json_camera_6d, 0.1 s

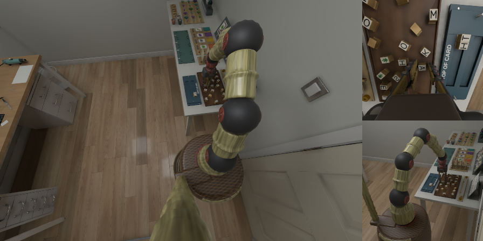R 203 -301 1014, 0 37 93, -97 22 -9, 31. Base. Camera 869, 0 -37 -93
{"arm": {"position": [0.203, -0.301, 1.014], "rotation": [0.241, 0.904, -0.354, -0.970, 0.223, -0.092], "gripper": 0.031}, "base": [0.000, 0.000, 0.000]}

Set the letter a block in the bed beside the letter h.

{"arm": {"position": [0.203, -0.301, 1.014], "rotation": [0.241, 0.904, -0.353, -0.970, 0.223, -0.092], "gripper": 0.016}, "base": [0.000, 0.000, 0.000]}
